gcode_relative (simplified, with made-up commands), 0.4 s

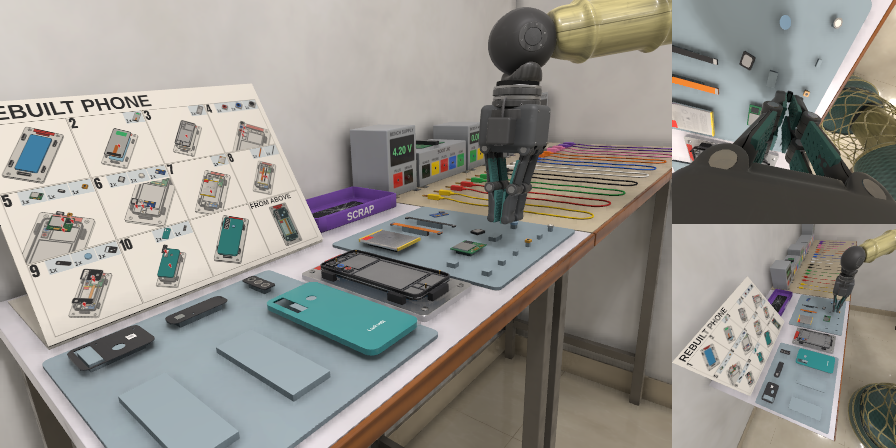R 647 -322 942, 0 14 -99, -100 3 0, 6. Camera 370 319 1140, 67 -69 -29, -73 -68 -7

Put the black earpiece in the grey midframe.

G91 G1 X53.1 Y74.5 Z1.1 A0.0 B0.0 C0.0 S7.0
